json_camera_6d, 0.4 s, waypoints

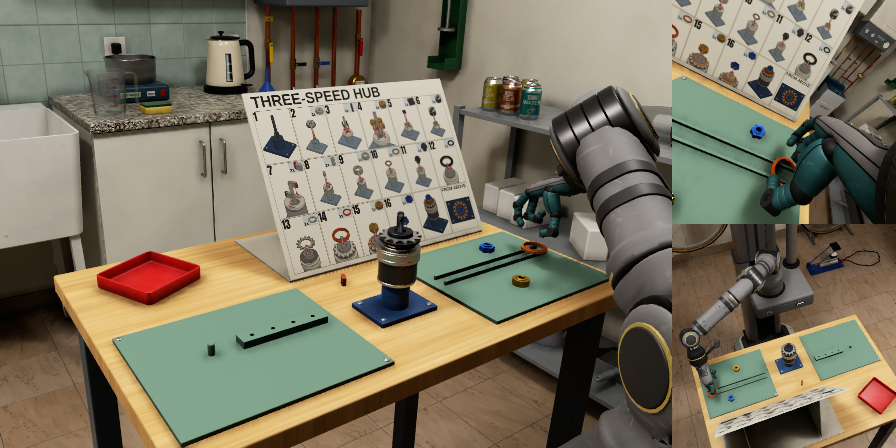R 324 15 1048, -25 94 21, -37 -29 88, 29, tips 13 11 91, 13 68 91, 5 36 62. Base. Camera 422, 3 -93 -36
{"arm": {"position": [0.324, 0.015, 1.048], "rotation": [-0.896, -0.145, -0.421, -0.367, -0.293, 0.883], "gripper": 0.029, "thumb": [0.013, 0.011, 0.091], "index": [0.013, 0.068, 0.091], "middle": [0.005, 0.036, 0.062]}, "base": [0.000, 0.000, 0.000]}

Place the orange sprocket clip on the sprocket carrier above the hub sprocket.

{"arm": {"position": [0.347, 0.024, 1.073], "rotation": [-0.905, -0.148, -0.400, -0.342, -0.307, 0.888], "gripper": 0.029, "thumb": [0.013, 0.010, 0.090], "index": [0.013, 0.068, 0.091], "middle": [0.005, 0.036, 0.062]}, "base": [0.000, 0.000, 0.000]}
